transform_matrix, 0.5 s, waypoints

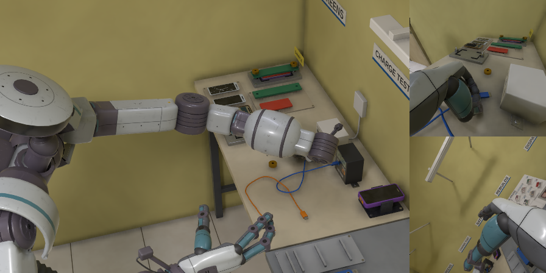R 636 -288 502, 30 95 8, 95 -31 5, 119, tips 21 -14 152, 30 130 154, 6 130 155. L 882 471 3, 28 40 -87, 83 -56 0, 0, tips 24 -46 132, 28 -66 134, 9 -55 81. Base. Camera 669 -1231 1483, -7 78 -63, 100 3 -7
right matrix: -0.076 0.949 0.305 0.636 -0.058 -0.310 0.949 -0.288 0.995 0.055 0.079 0.502; gripper: 0.119; thumb: 0.021 -0.014 0.152; index: 0.030 0.130 0.154; middle: 0.006 0.130 0.155
left matrix: 0.489 0.827 0.275 0.882 0.724 -0.561 0.401 0.471 0.487 0.003 -0.874 0.003; gripper: 0.000; thumb: 0.024 -0.046 0.132; index: 0.028 -0.066 0.134; middle: 0.009 -0.055 0.081
base: 0.000 0.000 0.000

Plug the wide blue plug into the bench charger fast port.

right matrix: -0.077 0.949 0.305 0.636 -0.058 -0.310 0.949 -0.288 0.995 0.055 0.079 0.502
left matrix: 0.664 0.630 0.402 0.876 0.540 -0.776 0.325 0.479 0.517 0.001 -0.856 0.025; gripper: 0.001; thumb: 0.024 -0.051 0.133; index: 0.029 -0.062 0.134; middle: 0.009 -0.054 0.093
